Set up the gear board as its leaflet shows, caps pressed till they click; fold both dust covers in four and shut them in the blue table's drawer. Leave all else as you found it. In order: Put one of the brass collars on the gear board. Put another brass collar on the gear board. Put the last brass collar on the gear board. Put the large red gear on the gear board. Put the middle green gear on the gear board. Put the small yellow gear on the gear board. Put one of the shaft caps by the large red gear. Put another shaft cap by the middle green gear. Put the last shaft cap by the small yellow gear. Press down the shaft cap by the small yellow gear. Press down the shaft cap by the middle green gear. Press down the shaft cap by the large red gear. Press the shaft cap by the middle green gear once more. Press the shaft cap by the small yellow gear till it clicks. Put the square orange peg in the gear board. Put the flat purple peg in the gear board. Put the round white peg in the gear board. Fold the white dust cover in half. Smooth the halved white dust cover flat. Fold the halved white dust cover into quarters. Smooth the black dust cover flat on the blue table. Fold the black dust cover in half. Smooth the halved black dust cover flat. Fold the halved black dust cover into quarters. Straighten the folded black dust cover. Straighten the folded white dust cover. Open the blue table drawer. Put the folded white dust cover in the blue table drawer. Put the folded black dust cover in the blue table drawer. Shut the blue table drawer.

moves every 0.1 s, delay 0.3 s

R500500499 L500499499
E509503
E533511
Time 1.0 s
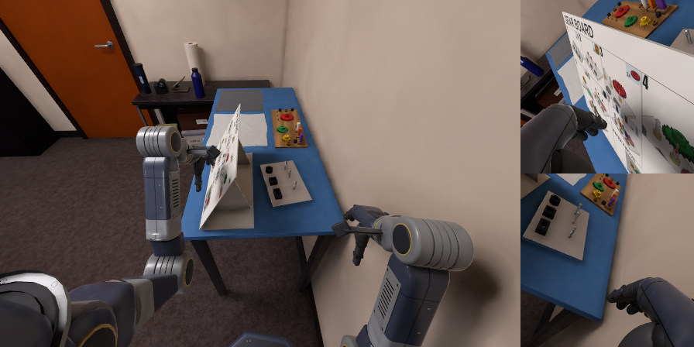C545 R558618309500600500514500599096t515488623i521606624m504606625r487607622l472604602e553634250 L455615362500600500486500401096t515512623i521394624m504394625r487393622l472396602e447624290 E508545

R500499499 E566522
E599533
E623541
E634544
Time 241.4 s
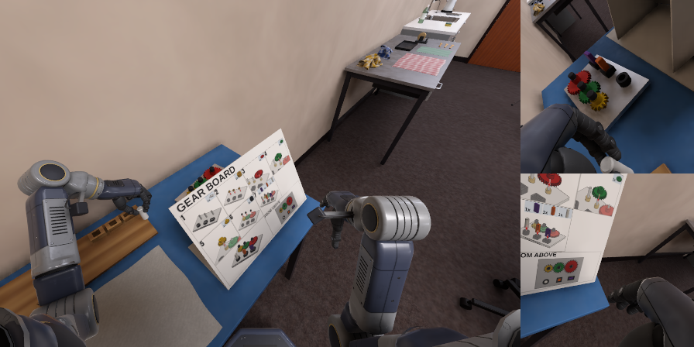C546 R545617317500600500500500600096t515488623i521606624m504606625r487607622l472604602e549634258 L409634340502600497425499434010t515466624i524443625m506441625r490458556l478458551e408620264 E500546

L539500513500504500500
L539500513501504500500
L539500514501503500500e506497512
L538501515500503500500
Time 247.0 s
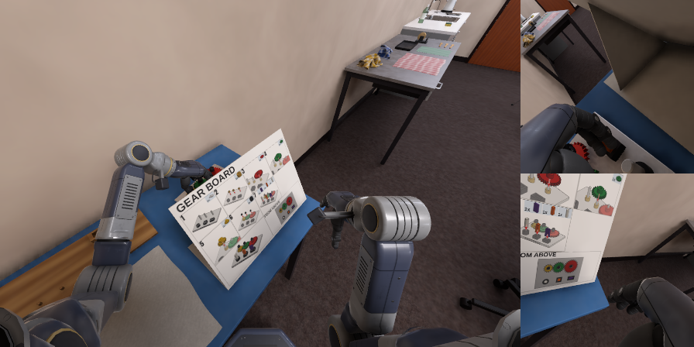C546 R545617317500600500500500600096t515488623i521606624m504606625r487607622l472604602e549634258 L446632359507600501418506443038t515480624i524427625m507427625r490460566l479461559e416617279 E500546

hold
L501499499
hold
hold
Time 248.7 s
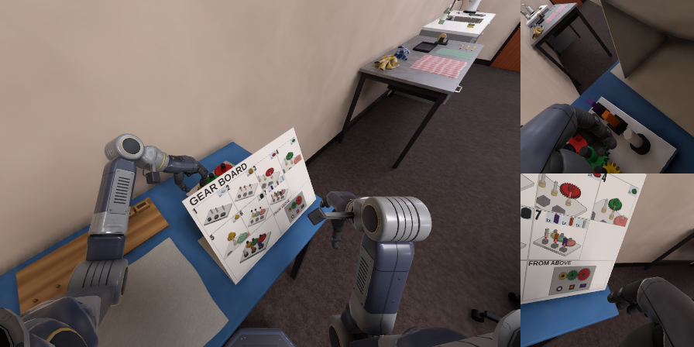C546 R545617317500600500500500600096t515488623i521606624m504606625r487607622l472604602e549634257 L444629359507600501418506443038t515480624i524427625m507427625r490460566l478461559e415616279 E500546

B476509570
B474509574
B473510577
B473510579
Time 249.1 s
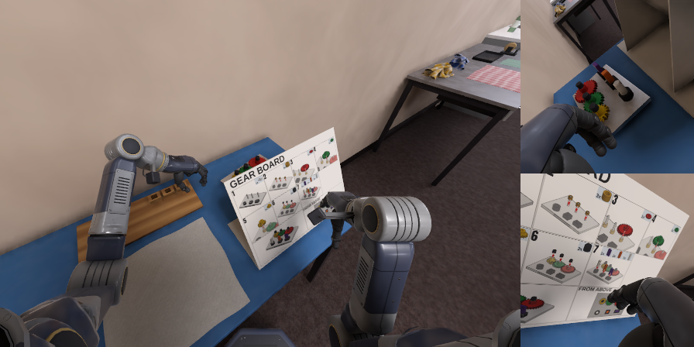C546 R545617317500600500500500600096t515488623i521606624m504606625r487607622l472604602e549634257 L444629359507600501418506443038t515480624i524427625m507427625r490460566l478461559e415616279 E500546

B473510579
B474509577
B475509574
B476509569
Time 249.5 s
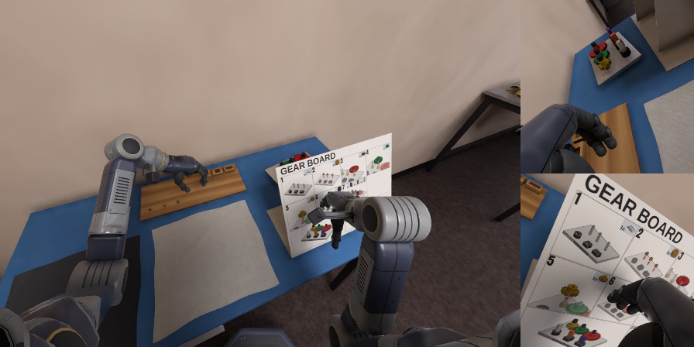C546 R545617317500600500500500600096t515488623i521606624m504606625r487607622l472604602e550634258 L444629359507600501418506443038t515480624i524427625m507427625r490460566l478461559e416616280 E500546

B478508563
B480507557
B483506549
B487505540
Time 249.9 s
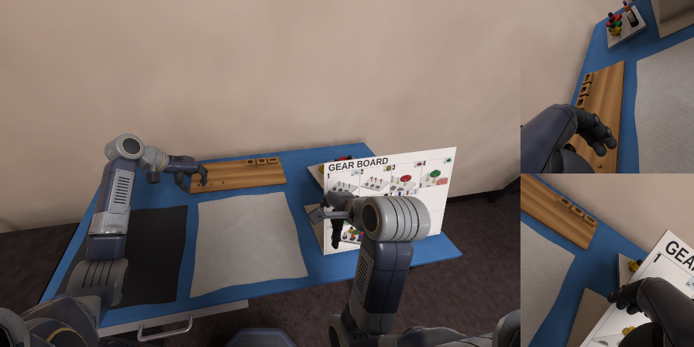C546 R546617317500600500500500600096t515488623i521606624m504606625r487607622l472604602e550634258 L444629359507600501418506443038t515480624i524427625m507427625r490460566l478461559e416616280 E500546

B490504530
B493503519
B497502508
L501499499
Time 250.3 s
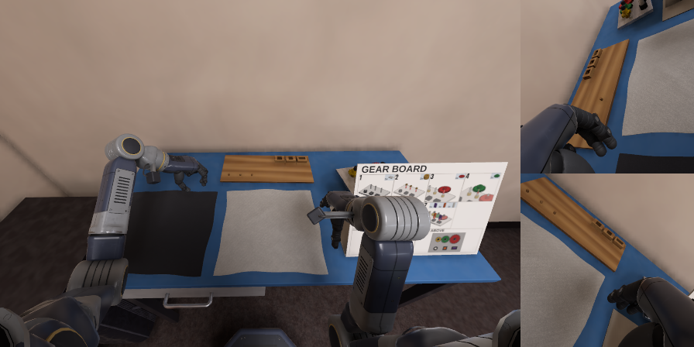C546 R546617317500600500500500600096t515488623i521606624m504606625r487607622l472604602e550634258 L444629359507600501418506443038t515480624i524427625m507427625r490460566l478461559e416616280 E500546

hold
hold
hold
hold
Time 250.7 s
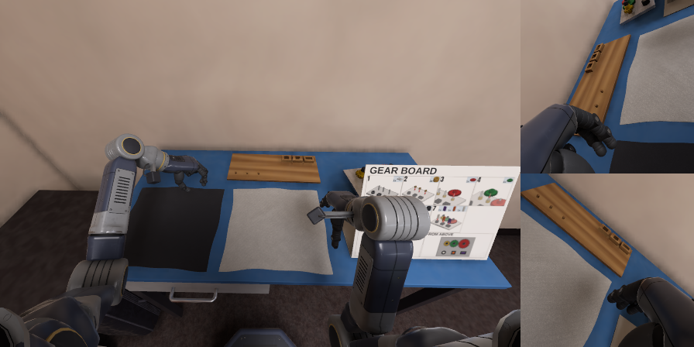C546 R545617317500600500500500600096t515488623i521606624m504606625r487607622l472604602e549634258 L444629359507600501418506443038t515480624i524427625m507427625r490460566l478461559e415616280 E500546

hold
hold
hold
Lt500502500i500497501m500499500r500500501
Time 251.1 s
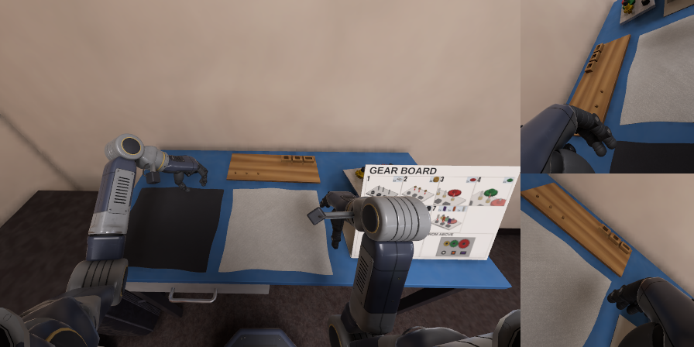C546 R545617317500600500500500600096t515488623i521606624m504606625r487607622l472604602e549634258 L444629359507600501418506443038t515480624i524427625m507427625r490460566l478461559e415616280 E500546

Lt500511501i499487502m499492501r500502509l500500502
Lt500522501i498480501m499480502r498493535l501502520
Lt500527499i498474498m498473500r497467552l498483544
Lt500521497i498483497m498476498r495440542l492448543
Li499490497r499448518l492436518
Lr501472501l495459499
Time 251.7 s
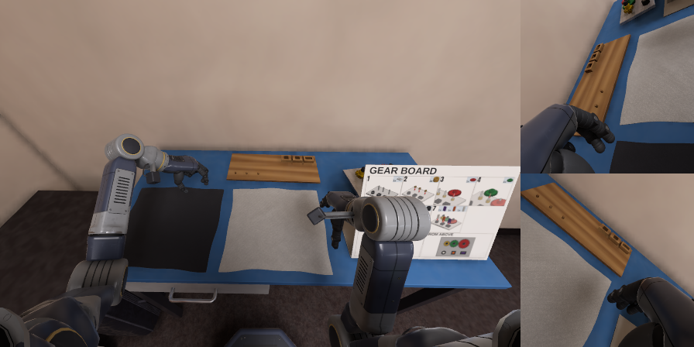C546 R545617317500600500500500600096t515488623i521606624m504606625r487607622l472604602e549634258 L444629359507600501418506443080t515501626i522404627m505407627r488452605l479461585e415616280 E500546

Lm500499500r501486498l500482493
Li500499500l501493497
Rt500503501i500497501m500497500r500497500l500498501 L501499499t500492502i500506502m500504501r500502499l501499500
Rt500511501i500489501m500488500r500488500l500491504 L506499500500499500500t500483501i500517501m500513500r500511500l501508504
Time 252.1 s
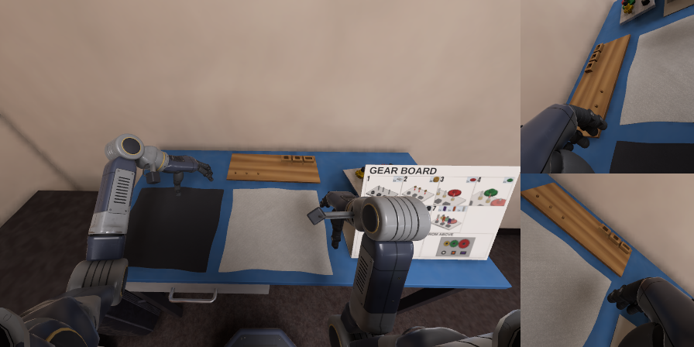C546 R545617317500600500500500600096t515488623i521606624m504606625r487607622l472604602e549634258 L444629359507600501418506443096t515512623i521395624m504394625r487400623l471401605e415616280 E500546

R501501498500499500500t500512501i500489501m500488500r500488500 L514500501500497501500t500484501i500515501r500511500l500509505
R501502496500497500500t500512500i500489500m500488500r500489500 L527501503500495502500t500489500i500510500m500511500r500512500l500508503
R501502495500496500500t500511500i500489500m500488500r500488500l501493503 L539502505500492502500t500489500i500511500m500512500r500511500l500509503
R501504494500494500500t500512500i500489500m500488500r500488500l501486503 L546503506500491502500t500494500m500512500r500512500l500512502
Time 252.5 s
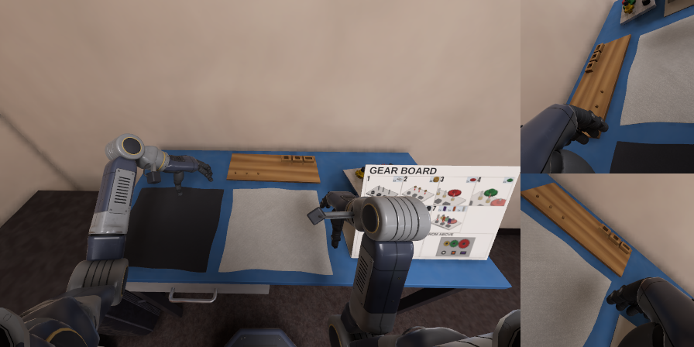C546 R545617317500600500500500600087t515496625i521597626m504598625r488598622l472598605e549634258 L446629359507600501419506441079t515499625i521407626m504403625r487403622l472402605e416617280 E500546

R500506492500493500500t500502500i500501500m500498500r500495500l500492502 L548504506500491502500t500495500i500504500m500506500r500505500l500503500
R500507491500492500500t500511500i500497500m500498500r500496500l500494501 L549504506500491501500t500497500i500502500m500505500r500504500l500500499
R501508491500491500500t500501500i500498500m500497500l500497500 L548505505500491501500t501495500i500504500m500501500l500501499
R501510491500491500500t500503500m500495500r500497500 L548506505500491501500t500499500i500501500m500502500l500501500
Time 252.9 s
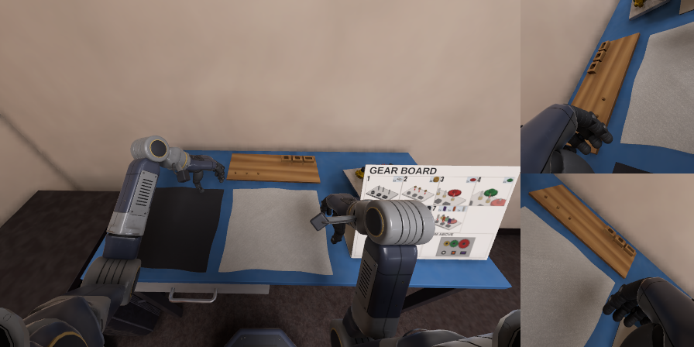C546 R545619315500600500492500600058t515510625i521584626m504583625r488583622l473585609e550635254 L462630362503600501426503432055t515488624i521419626m504417625r487418622l473417610e423618283 E500546

R501511492501491501500i500496500l500499500 L548507504500492501500t500494500i500503500m500503500l500502500
R501512491500491501500t501513498i500494499m500498499 L548507504500492501500t500501500i500499500m500501500
R501514491500492500500t500501500i500498500m500499500 L548507503500492501500e521492514
R501517491500492500500i500499500 L548507503501493501500
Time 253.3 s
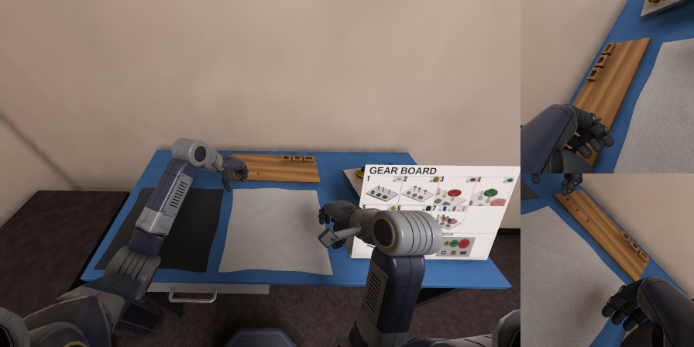C546 R545623312500600500479500598053t515513625i521583626m504581625r488581622l473581609e551636245 L484633365501600500436501423049t515485624i521422626m504420625r487420622l473417609e432617288 E500546

R501520491500492500500i500501500 L547507502501493500500
R501523492500493500500 L548507501500493500500
R502525494501494500500 L548507502501493500500
R502526496 L547508502501493500500
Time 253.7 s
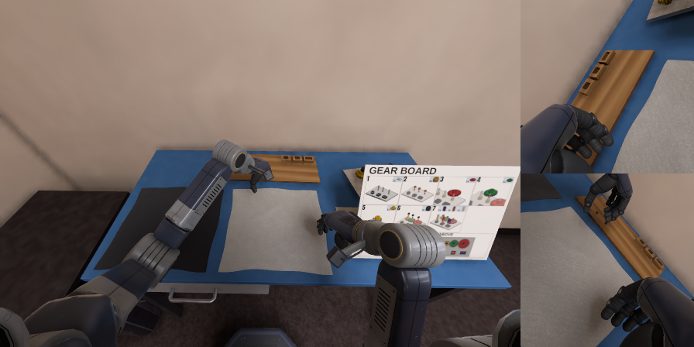C546 R546630308500600500466500594048t515516625i521579625m504579625r488580622l472582609e552636233 L505637367500600500445500416049t515485624i521421626m504420625r487420622l473418609e443614293 E500546

R502526498500499500500 L547509501501494499500
R501525499 L546511501501494499500
R501523499 L545513500500495500500
R501519499 L541517500500496500500
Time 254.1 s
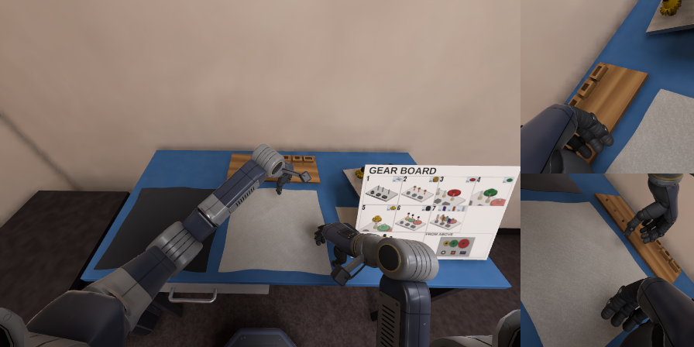C546 R547641306500600500460500592049t515515625i521579625m504579625r488580622l472582609e552633220 L526640368499600500455499411050t515485624i521421626m504420625r487420622l473418609e457609298 E500546

R501514499 L535521499
R500509499 L523520499
R499506499 L511515499
L502508499501500499500
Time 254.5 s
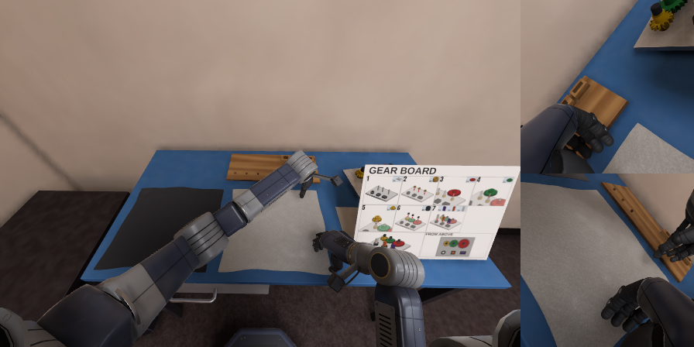C546 R547651306500600500460500591049t515515625i521579625m504579625r488580622l472582609e552632215 L545647369499600499461499408050t515485624i521421626m504420625r487420622l473418609e473602298 E500546

L499503499
hold
hold
hold
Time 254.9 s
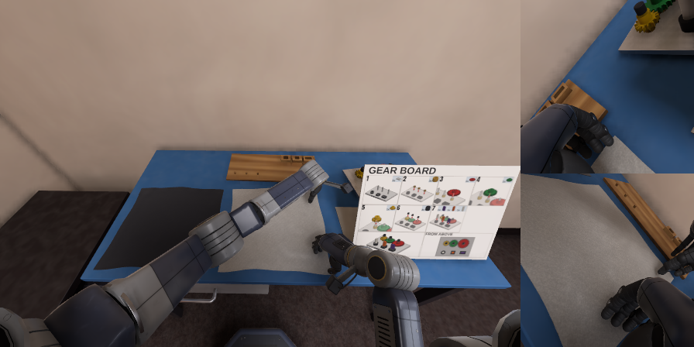C546 R547653306500600500460500591049t515515625i521579625m504579625r488580622l472582609e552631213 L550653369500600500461500408050t515485624i521421626m504420625r487420622l473418609e476601297 E500546

hold
L498499499
R498499498
hold
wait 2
